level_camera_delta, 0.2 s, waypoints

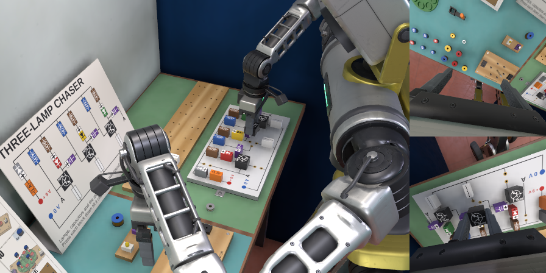R 142 861 1088, 0 100 0, -43 0 -90, 33. L -87 697 565, 0 100 0, 12 0 99, 110. Base. Camera 1704, 0 64 77, 100 -1 0

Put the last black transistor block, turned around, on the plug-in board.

R506516499500491500468 L500500500
